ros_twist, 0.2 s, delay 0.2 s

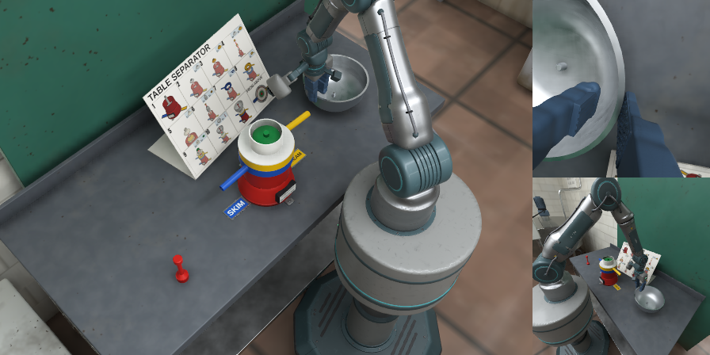R 426 -308 93, -1 -10 -100, 25 96 -10, 24. Base. Camera -68 836 1442, 29 -49 -82, -87 -50 0

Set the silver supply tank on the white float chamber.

twist: {linear: {x: -0.002, y: -0.004, z: -0.025}, angular: {x: 0.00, y: 0.00, z: 0.00}}
gripper: {position: 0.024}
cmd_vel: {linear: {x: 0.000, y: 0.000}, angular: {z: 0.00}}
